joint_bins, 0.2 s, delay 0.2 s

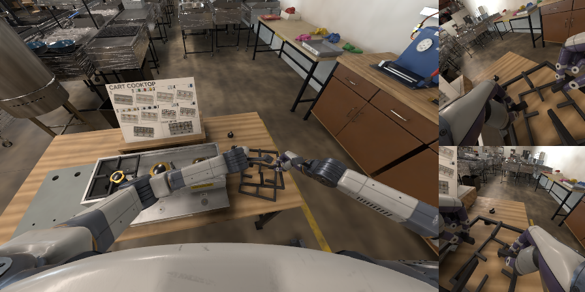R joints 5 69 -34 121 36 -37 69, 457 -257 945, 5 45 -89, 99 -11 0, 0, tips 15 36 124, 16 55 126, 7 44 65, -9 41 57, -21 40 52. L joints 41 8 -71 101 11 -81 74, 472 -123 945, -2 -22 -97, -99 12 0, 0, tips 16 -36 124, 17 -54 126, 6 -44 65, -10 -41 58, -21 -40 52. Torso joints 819. Base. Head 0 52. Camera 126 -2 1523, 62 0 -79, 0 -100 0

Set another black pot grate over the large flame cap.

139 105 120 132 116 105 128 0 128 128 128 128 128 128 128 128 128 128 128 128 128 129 127 124 150 134 146 131 129 128 0 128 128 128 128 128 128 128 127 127 128 128 128 128 128 128 127 128 128 128 128 128
